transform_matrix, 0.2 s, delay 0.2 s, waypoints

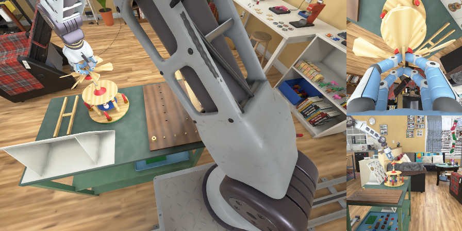R 831 443 317, 36 24 -90, -57 82 -1, 0, tips 18 -8 145, 18 8 145, -18 4 146, -18 -6 146. Base. Camera 230 174 703, 55 -13 -82, -22 -98 0
matrix: -0.739 -0.572 0.357 0.831 -0.520 0.820 0.239 0.443 -0.429 -0.009 -0.903 0.317; gripper: 0.000; thumb: 0.018 -0.008 0.145; index: 0.018 0.008 0.145; middle: -0.018 0.004 0.146; ring: -0.018 -0.006 0.146
base: 0.000 0.000 0.000

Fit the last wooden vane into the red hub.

matrix: -0.743 -0.572 0.348 0.831 -0.522 0.820 0.233 0.442 -0.418 -0.009 -0.908 0.309; thumb: 0.018 0.002 0.141; index: 0.018 -0.008 0.138; middle: -0.018 -0.015 0.136; ring: -0.018 0.013 0.136
base: 0.000 0.001 0.000
